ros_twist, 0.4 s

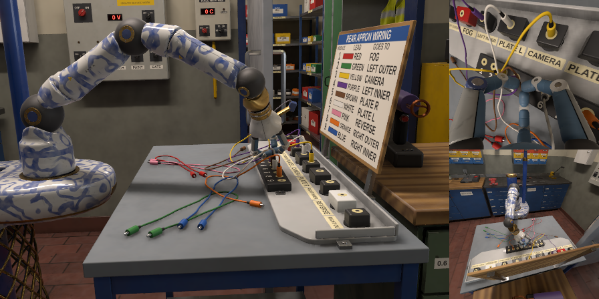R 702 -10 924, 32 48 -82, -12 -84 -54, 8, tips 0 -17 133, 3 2 134, -14 8 133. Base. Camera 520 -1176 1203, 3 97 -22, 100 -4 -3

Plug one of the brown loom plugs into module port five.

twist: {linear: {x: 0.000, y: 0.000, z: -0.002}, angular: {x: 0.00, y: 0.00, z: 0.00}}
gripper: {position: 0.000}
thumb: {thumb_x: 0.000, thumb_y: 0.009, thumb_z: -0.002}
index: {index_x: 0.001, index_y: 0.000, index_z: -0.006}
middle: {middle_x: 0.009, middle_y: -0.006, middle_z: -0.006}
cmd_vel: {linear: {x: 0.000, y: 0.000}, angular: {z: 0.000}}
